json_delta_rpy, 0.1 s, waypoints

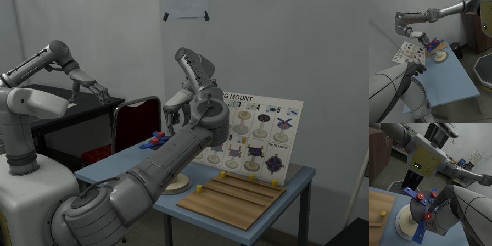R 591 16 186, 0 -1 -100, -94 33 0, 10, tips 16 32 134, 17 68 135, 7 48 70, -11 45 62. L 509 449 235, 0 0 -100, -36 93 0, 104, tips 6 35 118, 25 -136 118, 7 -137 118, -12 -138 114. Base. Camera -252 -830 611, 68 66 -31, 68 -73 -5

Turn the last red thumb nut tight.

{"right": {"position": {"x": 0.4, "y": -0.4, "z": 0.4}, "rotation": {"roll": 0.2, "pitch": 0.0, "yaw": -36.4}, "grip": 0.00, "thumb": {"thumb_x": 1.0, "thumb_y": 8.8, "thumb_z": -1.5}, "index": {"index_x": 1.1, "index_y": -9.1, "index_z": -2.5}, "middle": {"middle_x": 0.0, "middle_y": 1.0, "middle_z": -1.7}, "ring": {"ring_x": 0.0, "ring_y": 1.0, "ring_z": -1.1}}, "left": {"position": {"x": -0.3, "y": -0.4, "z": 0.2}, "rotation": {"roll": -0.1, "pitch": 0.0, "yaw": -0.6}, "thumb": {"thumb_x": -0.3, "thumb_y": -0.1, "thumb_z": 0.0}, "middle": {"middle_x": 0.0, "middle_y": -0.2, "middle_z": -0.1}, "ring": {"ring_x": 0.1, "ring_y": 1.0, "ring_z": 0.6}}, "base": {"forward": -0.1, "left": 0.2, "turn_left": 0.0}}
